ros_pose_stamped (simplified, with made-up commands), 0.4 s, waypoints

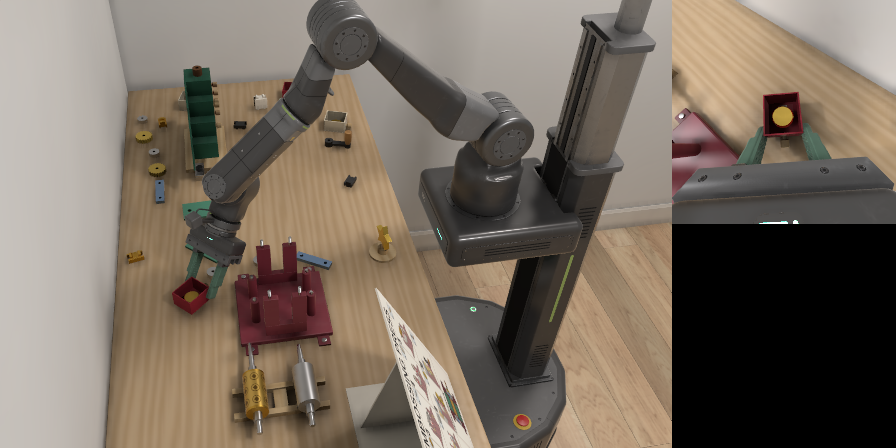R 694 117 32, 42 40 -82, 69 -72 1, 49. Base. Camera 627 1134 1097, -15 -73 -67, -98 19 2
pose: {position: {x: 0.6939, y: 0.1168, z: 0.0320}, orientation: {x: -0.884, y: -0.358, z: -0.281, w: 0.110}}
gripper: {position: 0.0490}
base: {forward: 0.0000, left: 0.0000, turn_left: 0.000}

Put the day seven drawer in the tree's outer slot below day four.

pose: {position: {x: 0.6421, y: -0.0295, z: 0.0600}, orientation: {x: -0.918, y: -0.245, z: -0.301, w: 0.076}}
gripper: {position: 0.0452}
base: {forward: 0.0000, left: -0.0001, turn_left: 0.000}
